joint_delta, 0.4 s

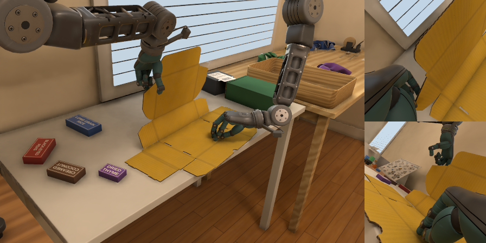R joints -26 29 -68 59 34 64 -26, 19 -97 753, 48 43 -76, 56 52 65, 0, tips 12 48 121, 21 48 125, 3 52 126, -12 47 122. L joints 11 46 -89 134 -9 -81 73, 141 81 930, -25 8 -96, -91 31 26, 37, tips 15 -12 111, 14 -84 113, 6 -43 75, -10 -40 66. Torso joints 636. Base. Camera -450 680 1271, 56 -69 -46, -77 -64 4

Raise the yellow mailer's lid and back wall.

R504495500491501496503500t504499501i499495498m502494497r500500500 L501542429514468577390498t500499499i501503499m500500500r500499500 B500500500
